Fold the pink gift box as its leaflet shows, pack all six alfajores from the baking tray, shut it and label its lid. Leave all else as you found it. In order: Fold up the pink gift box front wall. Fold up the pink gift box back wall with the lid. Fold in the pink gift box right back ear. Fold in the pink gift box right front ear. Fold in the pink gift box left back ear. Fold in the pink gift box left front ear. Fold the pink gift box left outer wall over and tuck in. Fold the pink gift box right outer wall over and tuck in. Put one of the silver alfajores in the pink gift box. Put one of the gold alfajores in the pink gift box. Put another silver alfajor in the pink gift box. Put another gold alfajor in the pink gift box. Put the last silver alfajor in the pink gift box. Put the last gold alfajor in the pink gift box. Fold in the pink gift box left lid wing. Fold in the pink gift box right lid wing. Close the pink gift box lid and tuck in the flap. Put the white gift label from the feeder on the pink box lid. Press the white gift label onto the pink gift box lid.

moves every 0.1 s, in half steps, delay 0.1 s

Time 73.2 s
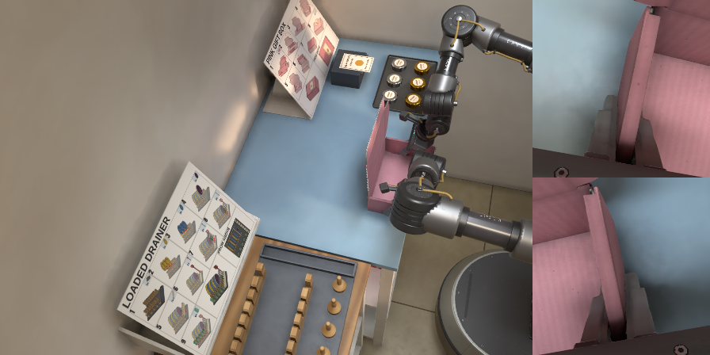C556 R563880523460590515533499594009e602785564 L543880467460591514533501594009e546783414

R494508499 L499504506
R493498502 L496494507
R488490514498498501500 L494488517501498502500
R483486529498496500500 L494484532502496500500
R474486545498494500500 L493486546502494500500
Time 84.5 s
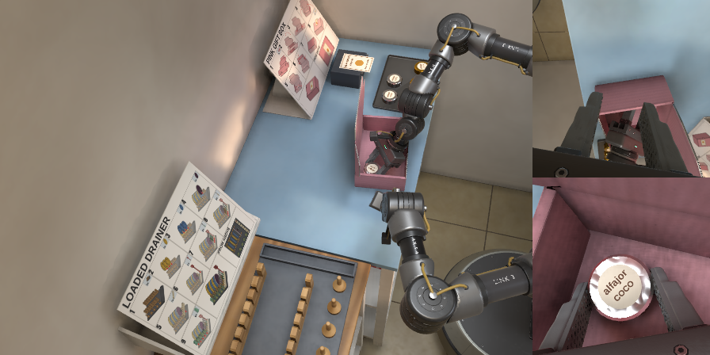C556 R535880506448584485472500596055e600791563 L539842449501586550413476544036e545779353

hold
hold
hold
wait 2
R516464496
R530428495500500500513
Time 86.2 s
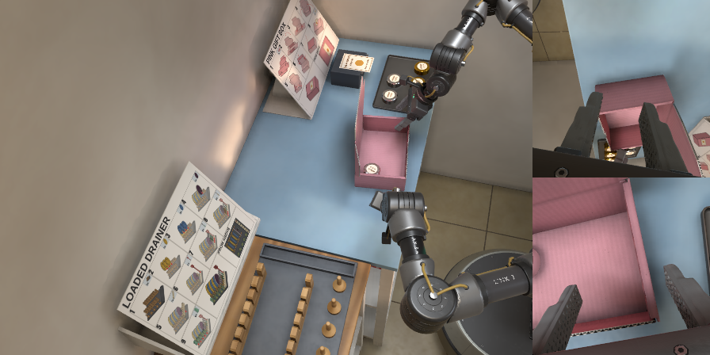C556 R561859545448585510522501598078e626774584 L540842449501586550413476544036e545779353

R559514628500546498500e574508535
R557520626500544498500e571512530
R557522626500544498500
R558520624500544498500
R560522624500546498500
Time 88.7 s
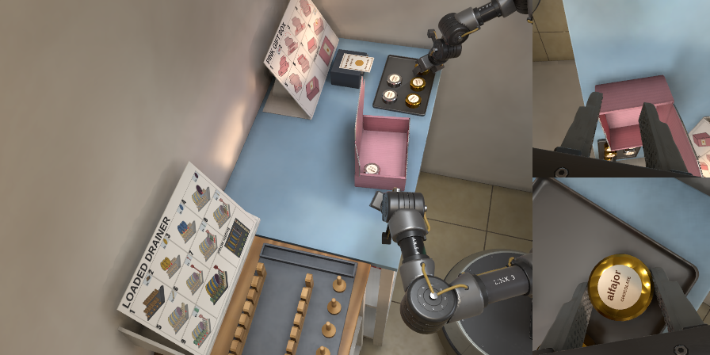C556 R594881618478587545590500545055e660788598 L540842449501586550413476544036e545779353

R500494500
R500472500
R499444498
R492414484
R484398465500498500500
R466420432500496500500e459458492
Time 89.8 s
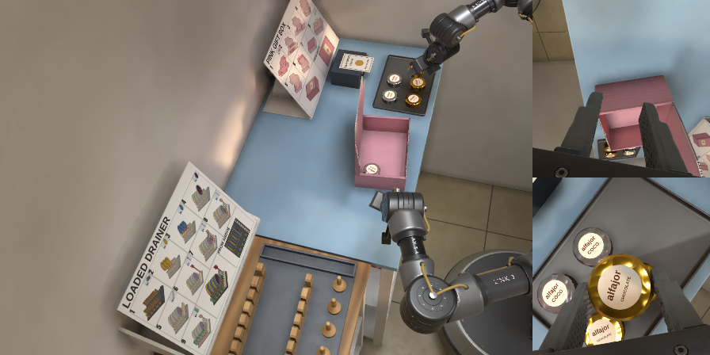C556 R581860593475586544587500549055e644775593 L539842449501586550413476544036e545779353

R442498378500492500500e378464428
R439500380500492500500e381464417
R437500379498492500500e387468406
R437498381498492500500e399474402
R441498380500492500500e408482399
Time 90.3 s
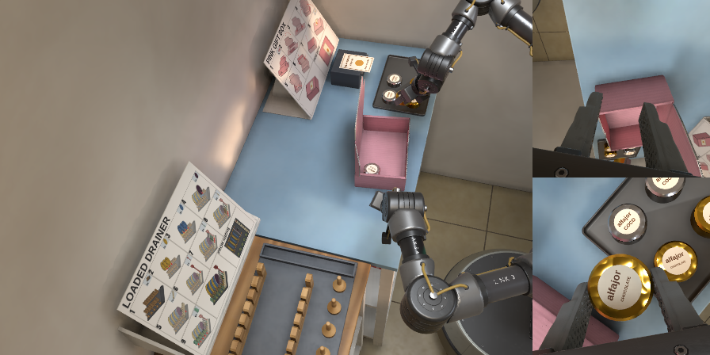C556 R566860562472586542583500555055e614765573 L539842449501586550413476544036e545779353

R441500380500492500500e416480390
R441500382500492500500e426488391
R440498384500492500500e437496396
R451500401500492500500e452504412
R460500422
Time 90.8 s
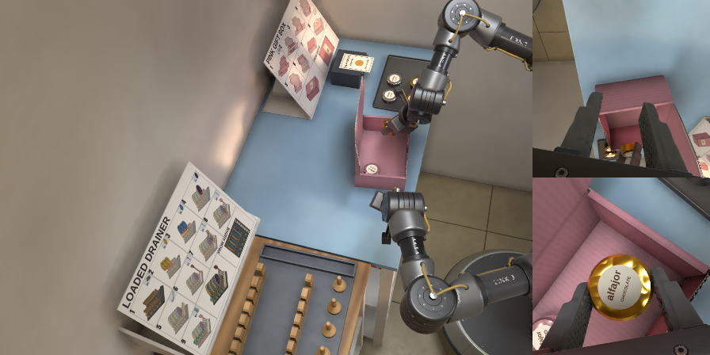C556 R550859529470586540579499561055e591762541 L539842448501586550413476544036e545779353

R478500455498496500500
hold
hold
hold
hold
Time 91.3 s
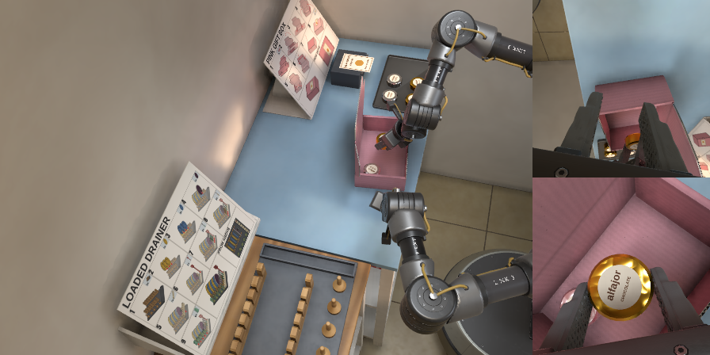C556 R546860521469587539578499563055e589763536 L540842449501586550413476544036e545779353

R491522502
R483544504
R478562507
R475562508501502502500
R476564506
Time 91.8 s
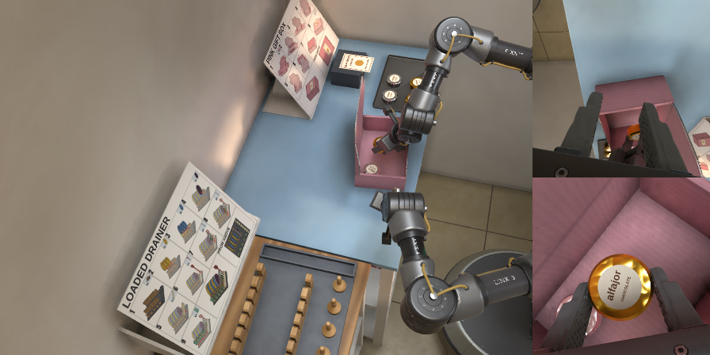C556 R543867522469587539578499563055e587769535 L540842448501586550413476544036e545779353

R478558505500500502500
R483546504
R489528503500500502515
R495512503500500502510
hold
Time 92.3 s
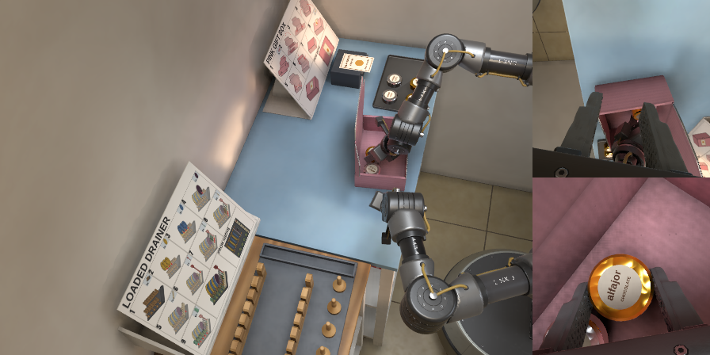C556 R538880523469586539578500562055e585780534 L539842449501586550413476544036e545779353

hold
hold
hold
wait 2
R513466497e504468501
R526432494500500500513e511438507
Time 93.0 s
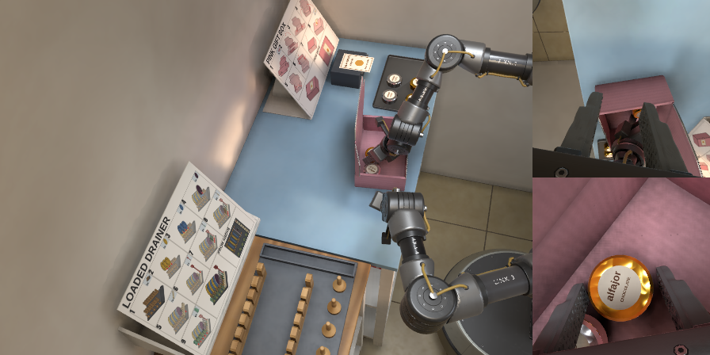C556 R538880523468586539578500562065e585779534 L539842449501586550413476544036e545779353

R538400497
R543398509
R543426550500504498500
R538464594500508498500
R535490622500510498500e555486592
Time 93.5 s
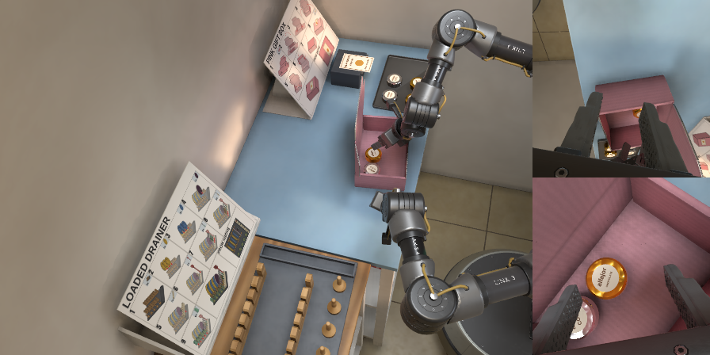C556 R547860526468586539578501562078e591764540 L540842448501586551413475544036e545779353

R534498628500510500500e561492594
R533502624500510500500e563500588
R533506622500510500500e565508584
R532516619500510500500e568524583
R532522621500510500500e574540584
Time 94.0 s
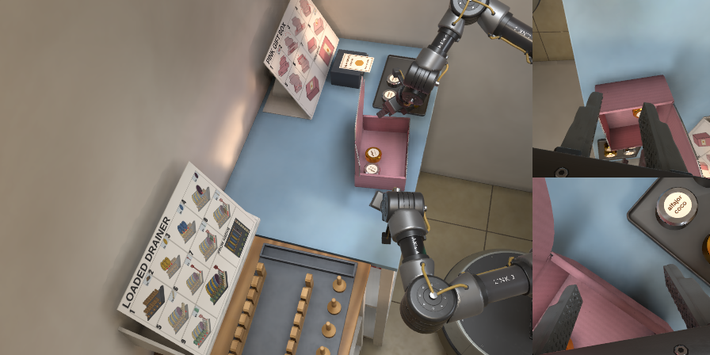C556 R555860557472586542583500555078e606763564 L540842449501586550413475544036e545779353

R532528621500508500500e575548579
R533528622500508500500e577550571
R533528622500508502500e579558565
R532526617502510500500e572550551
R527522599502508500500
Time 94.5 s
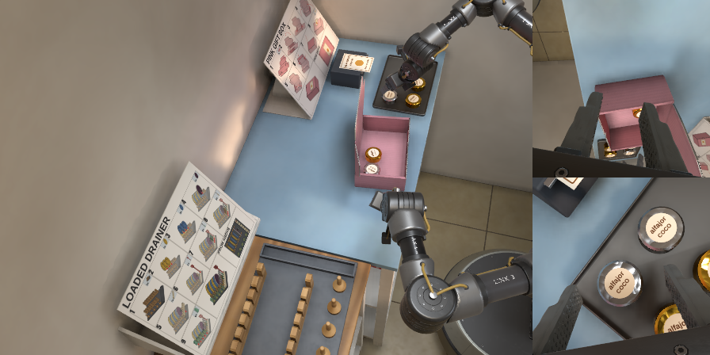C556 R563867592476587544588500548078e628777586 L540842449501586550413475544036e545779353

R520518575500506500500
R510508544
hold
R500498500
hold
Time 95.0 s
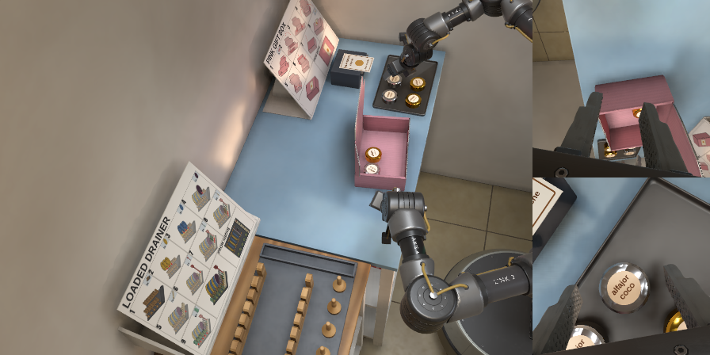C556 R566870606478587545590500544078e633780589 L540842449501586550413476544036e545779353

hold
R500528498
R500552498
R500558498502500500500
R500540500501500502472e499534504
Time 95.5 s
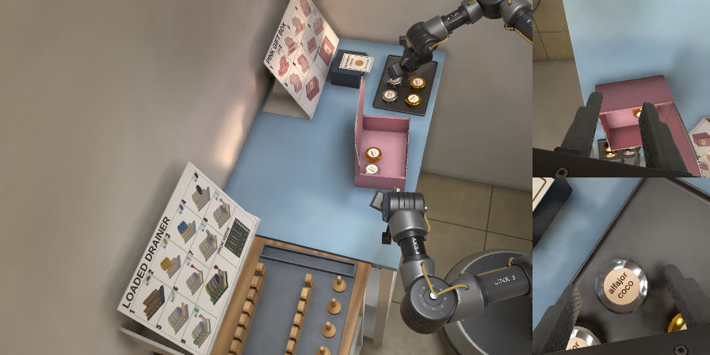C556 R567877605478587545590500544078e631784588 L540842449501586550413476544036e545779353

R500522498e507528504
Re503510503
R500498500500500500500
hold
hold
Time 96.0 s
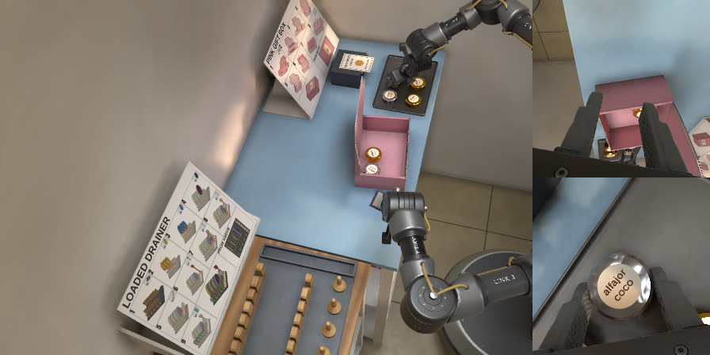C556 R567881605477586545590500544055e632787589 L540842449501586550413475544036e545779353

R500494500
R500472500
R501444496
R495410480
R490396458500498500500
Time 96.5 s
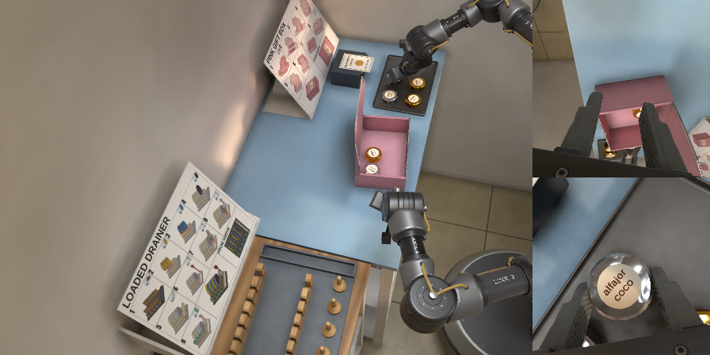C556 R567876605477586545590501544055e633784589 L539842449501586550413476544036e545779353

R479420420500496500500
R468458387500494498500e435464461
R463488367500492498500e411464443
R460496364500492498500e404456429
R462498363500492498500e403460418
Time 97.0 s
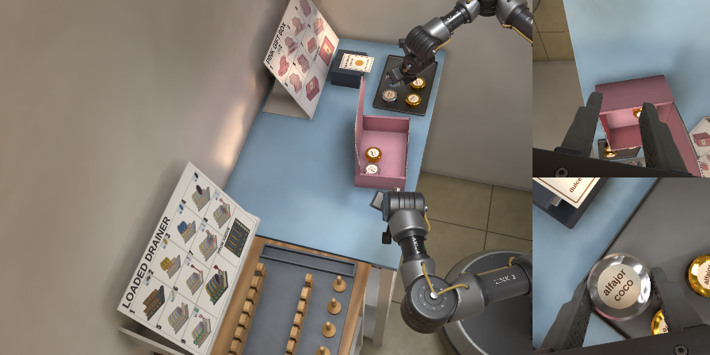C556 R561860584475586544588501548055e623773582 L540842449501586550413476544036e545779353

R464498363500494500500e407460409
R466500366498494500500e412468400
R467498370498492500500e422478400
R468500387e435480405
R477500412500494500500e452482420
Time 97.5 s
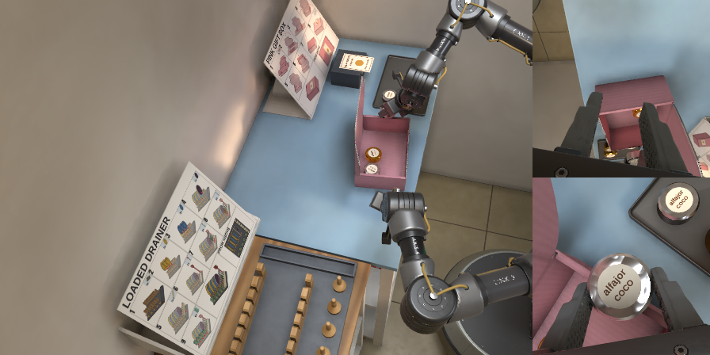C556 R552859549473586543585500553055e601765558 L540842449501586550413476544036e545779353

R487500451e475488452
R496498483
R500500500
hold
hold
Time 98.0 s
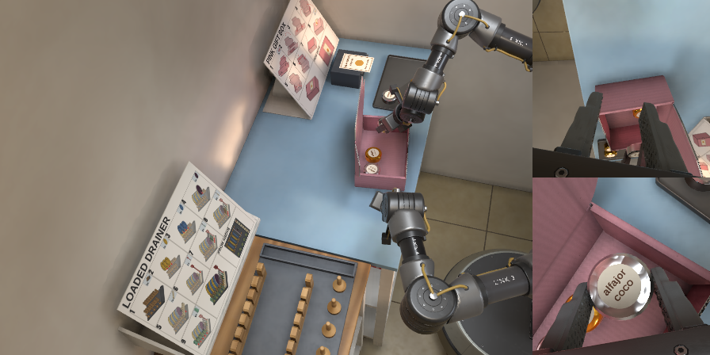C556 R550859537472586542583500556055e595762547 L540842449501586550413476544036e545779353

R491522502
R483546504
R478562507
R476562506500500500500
R478564507
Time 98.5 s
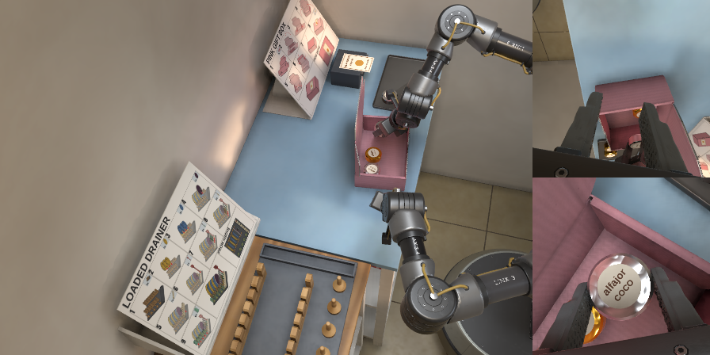C556 R546869538472586542583500555055e591771546 L539842449501586550413476544036e545779353

R478562505
R483544504e494548500
R491528502500500500515e499538506
R497512503500500500510
R500504502
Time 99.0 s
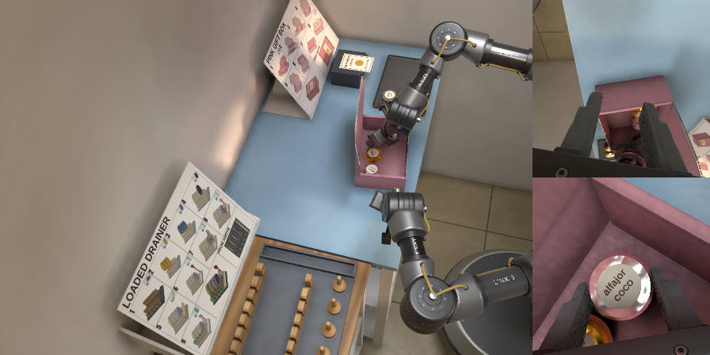C556 R542880539472586542583500555055e590781546 L539842449501586550413476544036e545779353

hold
hold
hold
hold
hold
R513466497
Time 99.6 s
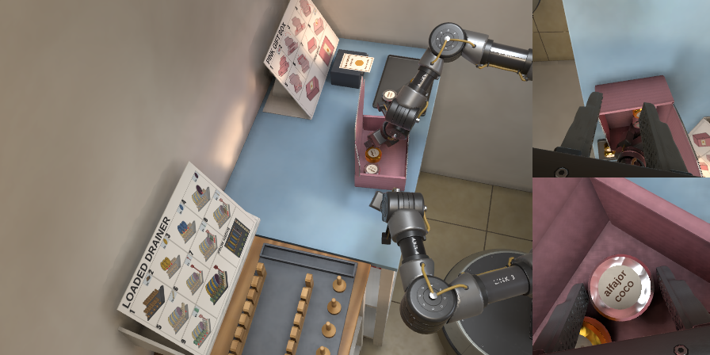C556 R541881539472586542583500555065e590782546 L539842449501586550413476544036e545779353

R526432494498500500513
R536402495
R546398505497502497500e534412527
R558424541491504494500e554426555
R567464579486506490500e577460589
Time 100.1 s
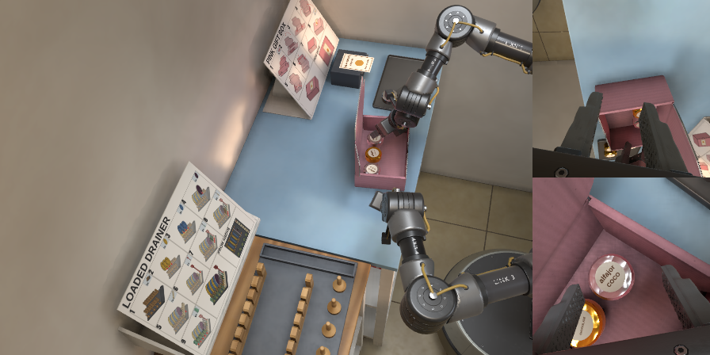C556 R549862539473587540583500555078e597765554 L540842448501586550413476544036e545779353

R571494602480506489500e596488611
R570508608478506488500e603506608
R568516606478506488500e604512596
R568522599478506488500e599524582
R568526599480508489500e599534574
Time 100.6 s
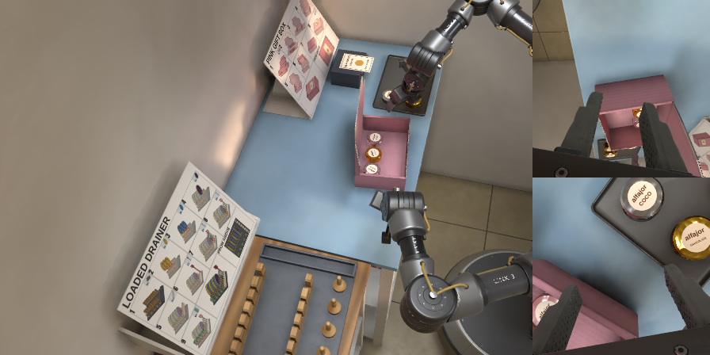C556 R565861563483595528586501551078e617764576 L540842449501586550414476544036e545779353

R564526598480506489500e592546562
R565530603480506489500e584546550
R565528601480506489500e575540539
R557522586484506490500e553526526
R544516565487504493500e533516515
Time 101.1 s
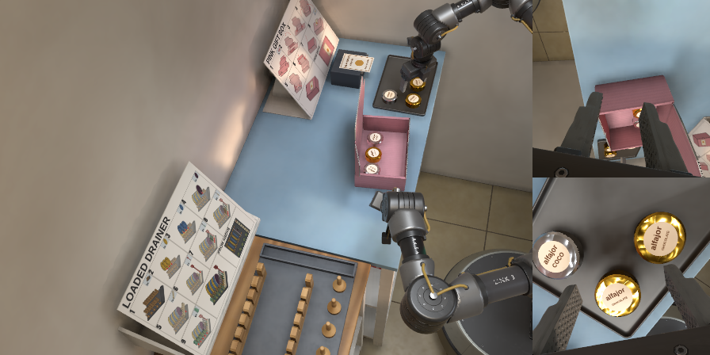C556 R581868589494599510589501546078e640775591 L540842449501586550413476544036e545779353

R524510535e515508506
R509504513499502498500e504500501
hold
hold
R500500500500500500500
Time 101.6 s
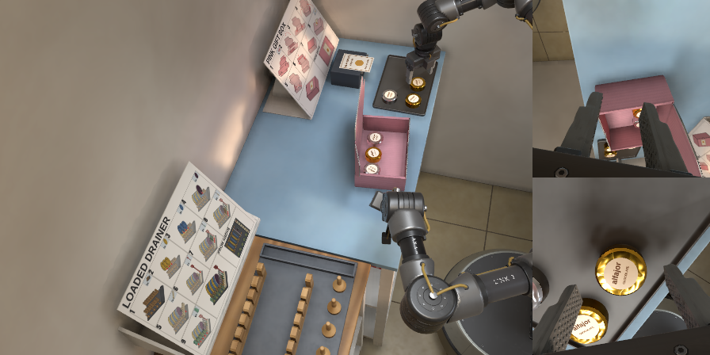C556 R587871598498600505590500544078e644776593 L539842449501586550413476544036e545779353

hold
hold
R500526498
R499550498
R500554498
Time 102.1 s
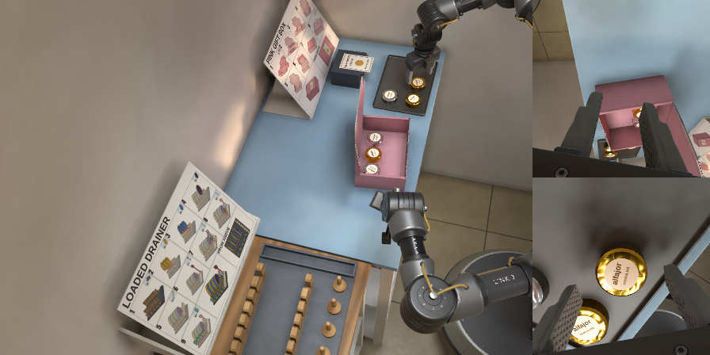C556 R587872598498600505590500544078e644777593 L540842449501586550413475544036e545779353

R500540500500498500472e496532501
R500522500e501524502
hold
hold
hold
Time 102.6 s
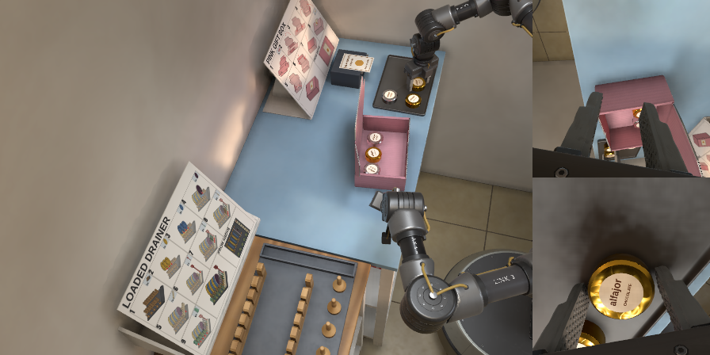C556 R587881598498600505589500545055e642784593 L540842449501586550413476544036e545779353

hold
R500494500
R500470500
R499442496
R493410480
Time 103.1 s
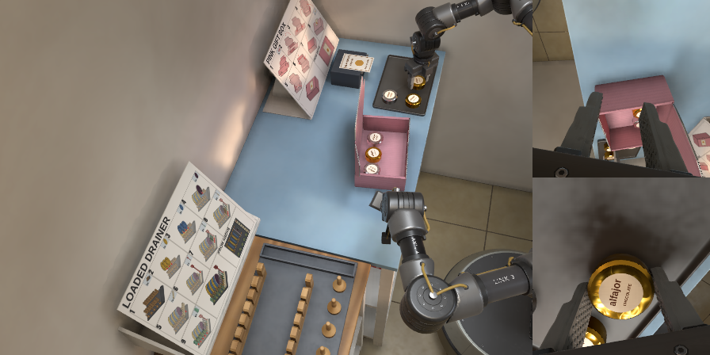C556 R587876597498600505589500545055e643781593 L539842449501586550413476544036e545779353

R484394457500498500500
R468420420500496500500
R454460386500494500500e447462474
R448488370500492498500e423464462
R447496367499492498500e413472453
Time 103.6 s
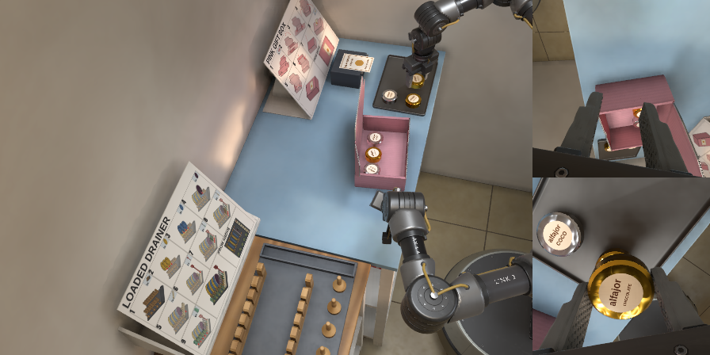C556 R580860579497600505588500547055e639772591 L540842449501586550413475544036e545779353

R447498365498492500500e412484449
R449498366498492500500
R449498368500492500500
R447500367500494500500
R447500367500494502500e413496420
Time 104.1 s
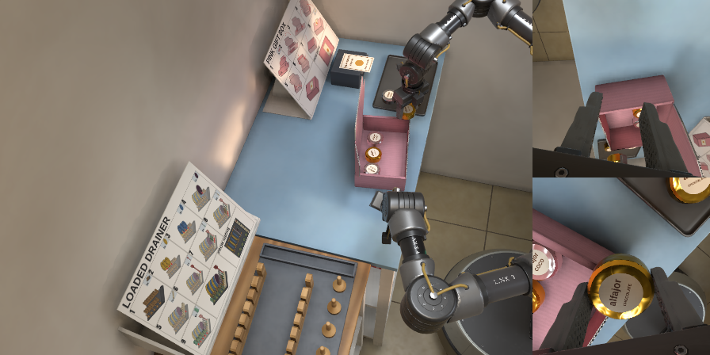C556 R566859542497600505584499554055e612768573 L540842449501586550413476544036e545779353

R447500365498492501500e415482404
R448498370498492500500e421476396
R451498374500492500500
R459498391500494500500
R468500414500496502500
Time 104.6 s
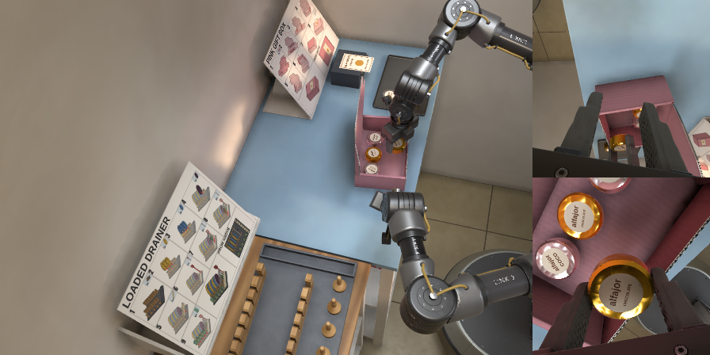C556 R554859511497600505581500559055e596765552 L540842448501586550413476544036e545779353

R481500452
hold
hold
hold
hold
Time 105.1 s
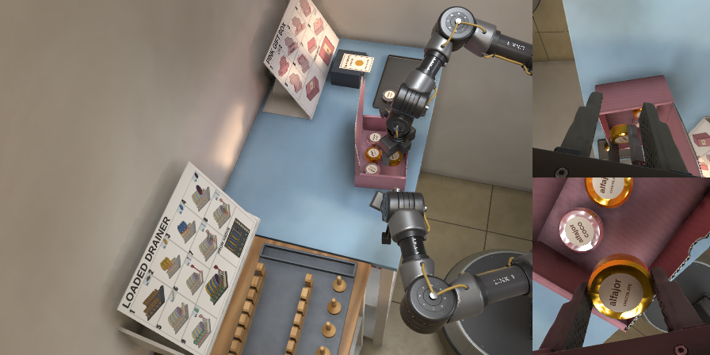C556 R551859503496600504580500559055e591766542 L540842449501586550413476544036e545779353

hold
R500534500500498498500
R498570501
R498592501
R496588501
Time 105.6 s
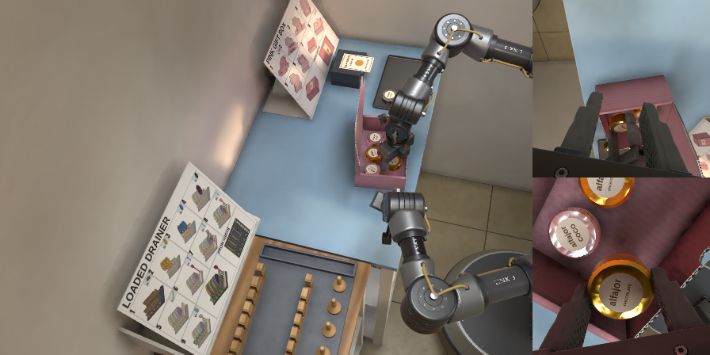C556 R551871503498600504580499560055e588774541 L540842449501586550413476544036e545779353

R500568500e491546494
R500542500500500502514e495524495
R500516500500500502510
R500506500
hold
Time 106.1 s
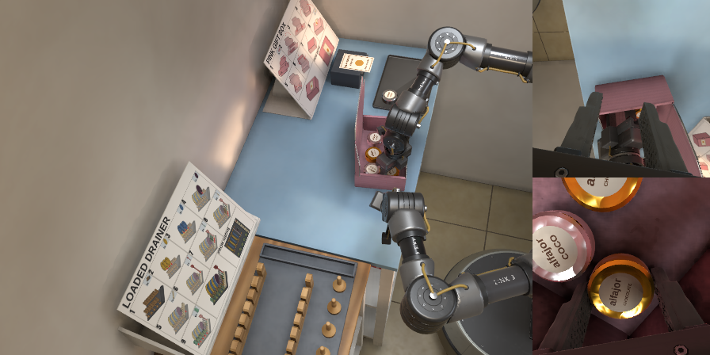C556 R551881503497600504580500560063e587781540 L540842448501586550413475544036e545779353

hold
hold
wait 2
R502460500
R503420503500500500505
R506392518
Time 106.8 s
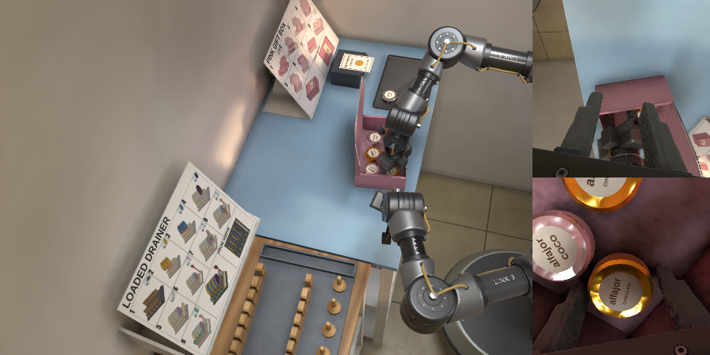C556 R551879503497600504580500560065e587779540 L539842449501586550413476544036e545779353

R513398540500502498500
R517432581500506498500
R522474617499508498500e554476580
R526500636498508500500e563490588
R524500642500508500500
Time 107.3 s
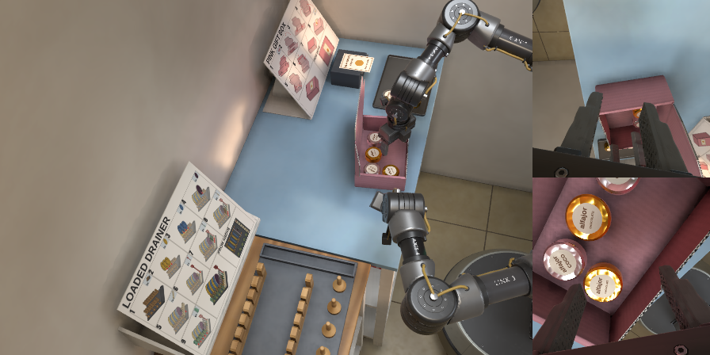C556 R554859518497600504582500558070e596766553 L540842448501586551413475544036e545779353

R525500640500510500500
R525502638500510500500
R520512635500508500500
R514524635502508500500
R507538636502508500500
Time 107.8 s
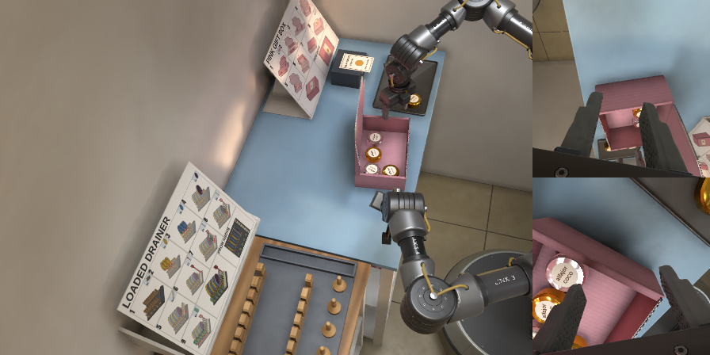C556 R559861557498600504586500551070e614768574 L540842448501586550413475544036e545779353

R505544629502508500500
R501542610502508500500
R501532585502506500500
R500518548
hold
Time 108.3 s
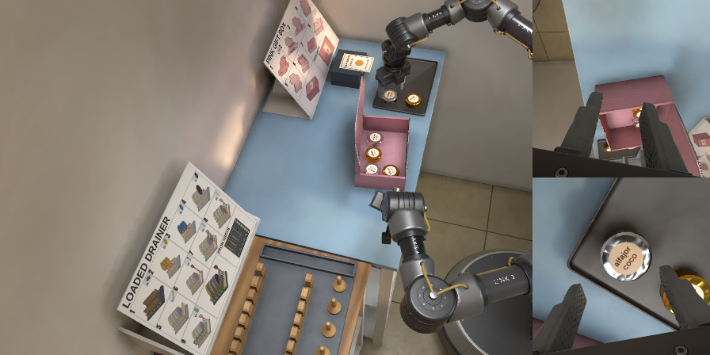C556 R560870583498600504589500545070e617775578 L540842449501586550413476544036e545779353

hold
hold
hold
hold
hold
R498500500
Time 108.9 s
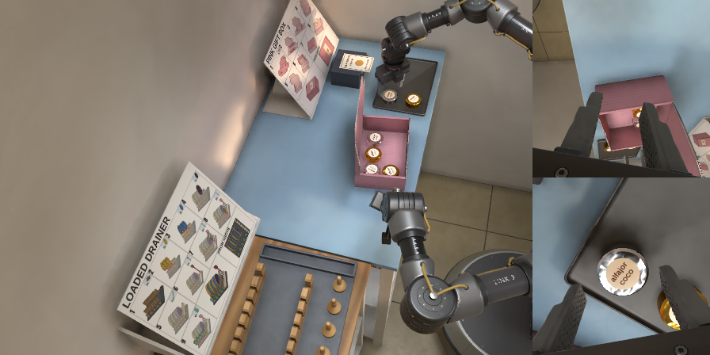C556 R559871586498600505589500545070e617776578 L540842449501586550413476544036e545779353

hold
hold
hold
R502526500500502500508
R504552499
